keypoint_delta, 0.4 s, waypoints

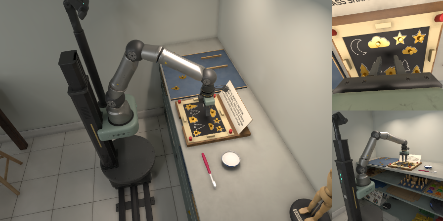R 139 941 916, 0 100 0, 13 0 -99, 32. Base. Camera 1010, -6 71 70, 100 8 0

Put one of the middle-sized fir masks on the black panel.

R466499640502501501497501501 B500500500
